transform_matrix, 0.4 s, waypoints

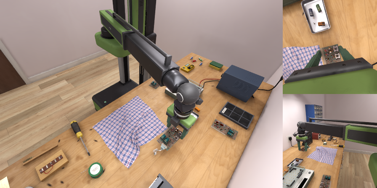R 290 816 75, -8 0 -100, 6 100 0, 70. Camera 654 931 646, -51 -49 -70, -71 70 3
matrix: -0.995 0.058 -0.076 0.290 0.058 0.998 0.004 0.816 0.076 -0.001 -0.997 0.075; gripper: 0.070

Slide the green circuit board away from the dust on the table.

matrix: -0.996 0.058 -0.070 0.289 0.058 0.998 0.003 0.816 0.070 -0.001 -0.998 0.094; gripper: 0.060
